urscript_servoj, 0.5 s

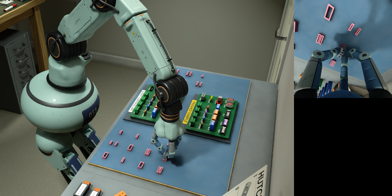R joints 25 34 94 5 45 -28, 468 -225 899, -1 1 -100, 100 0 -1, 6, tips 0 -15 145, 5 7 142, -4 7 143. Torso joints 269. Base. Camera 687 -1028 1684, -28 78 -56, 94 35 1
servoj([0.4356, 0.5927, 1.6380, 0.0868, 0.7927, -0.4901])
rq_move(244)
set_thumb([0.000, -0.015, 0.145])
set_index([0.005, 0.007, 0.142])
set_middle([-0.004, 0.007, 0.143])
set_torso([0.269])
set_base([0.000, 0.000, 0.0000])

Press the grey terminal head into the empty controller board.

servoj([0.3707, 0.4196, 1.7821, 0.0740, 0.8151, -0.4192])
rq_move(184)
set_thumb([0.000, 0.021, 0.119])
set_index([-0.026, -0.015, 0.108])
set_middle([0.028, -0.016, 0.106])
set_base([0.000, 0.000, 0.0001])
